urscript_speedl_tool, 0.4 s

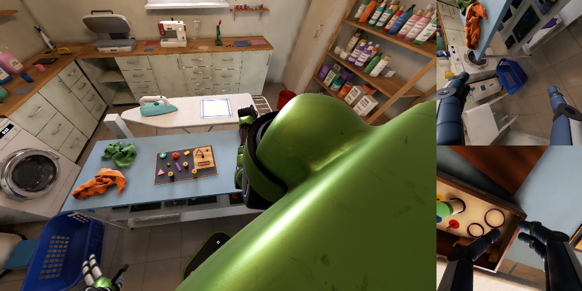R 208 727 652, 0 100 0, -82 0 -58, 29, tips 0 -24 145, 12 22 146, -12 22 147. L -419 713 -37, -59 69 42, 56 72 -41, 126, tips 0 75 145, 12 -74 147, -12 -74 147. Base. Head -48 52. Camera 856, 0 79 61, 100 0 0

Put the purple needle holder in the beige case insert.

speedl(in_tool([-0.062, 0.240, 0.001, 0.00, 0.00, 0.00]), a=5) # right
rq_move(196) # right
set_thumb([0.000, 0.000, 0.000]) # right
set_index([0.000, 0.000, 0.000]) # right
set_middle([0.000, 0.000, 0.000]) # right
speedl(in_tool([0.000, 0.000, 0.000, 0.00, 0.00, 0.00]), a=5) # left
rq_move(0) # left
set_thumb([0.000, 0.000, 0.000]) # left
set_index([0.000, 0.000, 0.000]) # left
set_middle([0.000, 0.000, 0.000]) # left
set_base([0.000, 0.000, 0.000])
set_head([0.00, 0.00])
